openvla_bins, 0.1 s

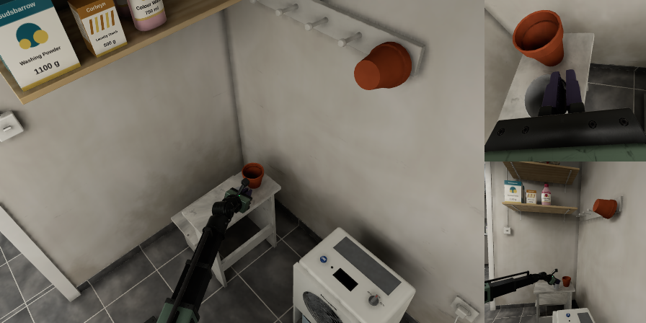R 20 130 1629, 49 -27 83, 84 40 -36, 7. Base. Camera 1878, -9 -67 -74

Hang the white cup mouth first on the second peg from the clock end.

124 125 125 127 138 121 0 128 128 128
